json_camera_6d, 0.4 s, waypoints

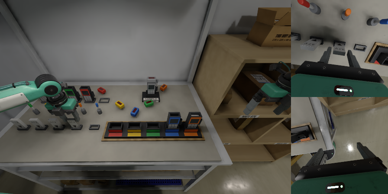R 458 56 460, 0 74 68, 100 0 0, 110. L -371 110 589, 0 74 67, 100 -1 1, 52. Base. Camera 570, 0 -74 -67
{"right": {"position": [0.458, 0.056, 0.460], "rotation": [-0.003, -0.676, 0.737, 1.000, -0.005, -0.001], "gripper": 0.110}, "left": {"position": [-0.371, 0.110, 0.589], "rotation": [-0.013, -0.669, 0.743, 1.000, -0.008, 0.010], "gripper": 0.052}, "base": [0.000, 0.000, 0.000]}

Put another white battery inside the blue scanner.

{"right": {"position": [0.459, 0.056, 0.460], "rotation": [-0.003, -0.676, 0.737, 1.000, -0.005, 0.000], "gripper": 0.110}, "left": {"position": [-0.371, 0.112, 0.591], "rotation": [-0.022, -0.676, 0.737, 1.000, -0.014, 0.017], "gripper": 0.012}, "base": [0.000, 0.000, 0.000]}
